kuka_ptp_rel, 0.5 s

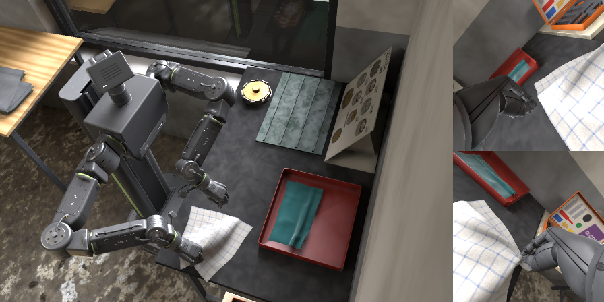R joints 112 84 -119 123 62 -54 46, 469 -340 88, 0 0 -100, 100 5 0, 0, tips 11 39 102, 19 44 106, 1 45 105, -10 39 103, -24 40 92. L joints 102 -5 -107 96 64 -81 109, 459 -136 87, 0 0 -100, -100 -4 0, 0, tips 12 -43 103, 19 -44 106, 3 -41 105, -11 -41 102, -23 -43 92. Torso joints 637. Base. Camera 949 -679 1422, -35 47 -81, 90 42 -14

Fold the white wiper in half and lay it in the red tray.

R: PTP_REL {A1 0.59, A2 -0.05, A3 0.58, A4 -0.09, A5 1.03, A6 -0.81, A7 -0.57}
L: PTP_REL {A1 1.31, A2 0.02, A3 -0.10, A4 0.12, A5 1.24, A6 0.43, A7 -0.09}
L: GRIP(0.2)
L: SET_thumb({thumb_x -1.4, thumb_y -0.8, thumb_z -2.4})
L: SET_index({index_x 1.2, index_y 1.2, index_z 0.0})
L: SET_middle({middle_x -0.1, middle_y -0.1, middle_z 0.0})
